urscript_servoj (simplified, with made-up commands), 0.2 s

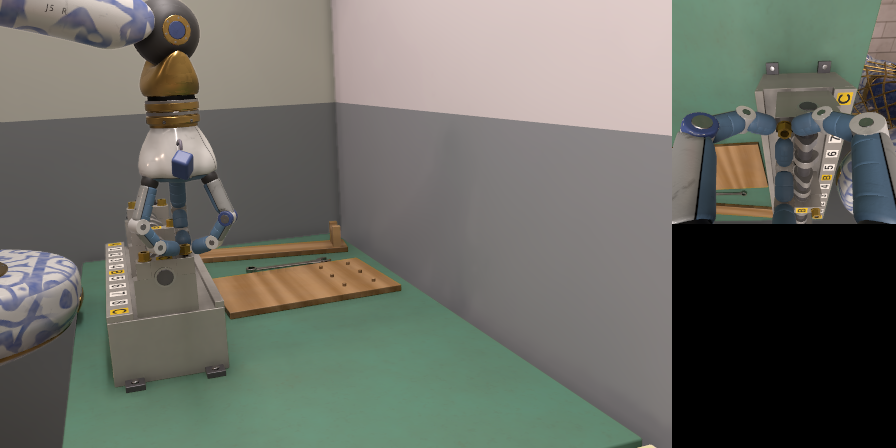R joints 99 55 92 118 -57 76 -133, 368 -219 149, 0 0 -100, -86 52 0, 17, tips 0 -17 133, 14 8 132, -14 8 133. Torso joints 458. Base. Camera 306 -1027 353, 29 93 -22, 95 -30 -4
servoj([1.7247, 0.9638, 1.6117, 2.0611, -1.0023, 1.3306, -2.3202])
rq_move(224)
set_thumb([0.000, -0.017, 0.133])
set_index([0.014, 0.008, 0.132])
set_middle([-0.014, 0.008, 0.133])
set_torso([0.458])
set_base([0.000, 0.000, 0.0000])

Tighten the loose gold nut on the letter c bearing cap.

servoj([1.7178, 1.0345, 1.6512, 2.0620, -1.0534, 1.3921, -2.6204])
rq_move(238)
set_thumb([0.000, -0.012, 0.133])
set_index([0.010, 0.006, 0.133])
set_middle([-0.010, 0.005, 0.133])
set_torso([0.459])
